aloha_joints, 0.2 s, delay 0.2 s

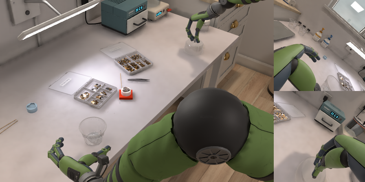R joints 32 54 17 65 -31 22 -10, 799 -503 827, 0 0 -100, 100 0 0, 12, tips 15 27 147, 23 54 143, 6 54 144. L joints 25 45 -9 105 -60 -55 89, 708 353 879, 47 -81 -35, -86 -50 0, 118, tips 15 27 141, 23 -110 144, 6 -111 144. Torso joints 455. Camera 247 773 1585, 44 -64 -63, -80 -60 4
[0.445, 0.790, -0.162, 1.838, -1.050, -0.958, 1.550, 1.00, 0.015, 0.027, 0.141, 0.023, -0.110, 0.144, 0.006, -0.111, 0.144, 0.564, 0.942, 0.288, 1.143, -0.544, 0.385, -0.166, 0.10, 0.015, 0.027, 0.147, 0.023, 0.054, 0.143, 0.006, 0.054, 0.144, 0.455]

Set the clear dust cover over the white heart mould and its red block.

[0.445, 0.789, -0.162, 1.837, -1.051, -0.956, 1.551, 1.00, 0.015, 0.027, 0.141, 0.023, -0.110, 0.144, 0.006, -0.111, 0.144, 0.463, 0.842, 0.234, 1.214, -0.543, 0.414, -0.068, 0.00, 0.016, 0.035, 0.146, 0.022, 0.051, 0.142, 0.006, 0.050, 0.143, 0.455]
